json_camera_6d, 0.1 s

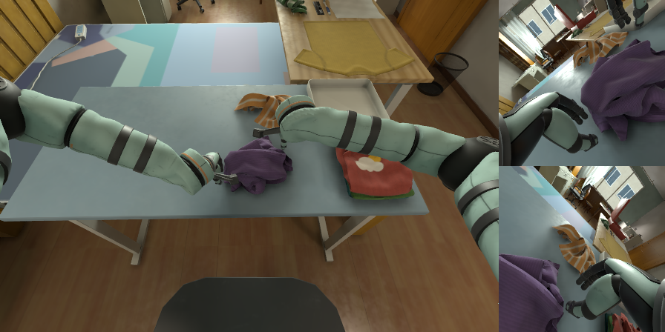R 97 -74 629, 0 55 83, 16 -82 54, 30, tips 13 18 104, 18 61 105, 4 61 105. L -86 26 637, 14 55 83, 8 82 -56, 29, tips 13 -19 104, 18 -60 106, 3 -60 105. Base. Head 0 50. Camera 1370, 0 -55 -83
{"right": {"position": [0.097, -0.074, 0.629], "rotation": [-0.987, -0.131, 0.091, 0.159, -0.824, 0.543], "gripper": 0.030, "thumb": [0.013, 0.018, 0.104], "index": [0.018, 0.061, 0.105], "middle": [0.004, 0.061, 0.105]}, "left": {"position": [-0.086, 0.026, 0.637], "rotation": [0.987, -0.141, -0.072, 0.077, 0.825, -0.560], "gripper": 0.029, "thumb": [0.013, -0.019, 0.104], "index": [0.018, -0.060, 0.106], "middle": [0.003, -0.060, 0.105]}, "base": [0.000, 0.000, 0.000], "head": [0.001, 0.874]}

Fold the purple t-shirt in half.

{"right": {"position": [0.092, -0.071, 0.634], "rotation": [-0.970, -0.202, 0.139, 0.245, -0.809, 0.534], "gripper": 0.030, "thumb": [0.013, 0.018, 0.104], "index": [0.018, 0.061, 0.105], "middle": [0.004, 0.061, 0.105]}, "left": {"position": [-0.078, 0.032, 0.648], "rotation": [0.986, -0.155, -0.063, 0.094, 0.823, -0.561], "gripper": 0.030, "thumb": [0.013, -0.018, 0.105], "index": [0.018, -0.060, 0.106], "middle": [0.003, -0.060, 0.106]}, "base": [0.000, 0.000, 0.000], "head": [0.003, 0.871]}
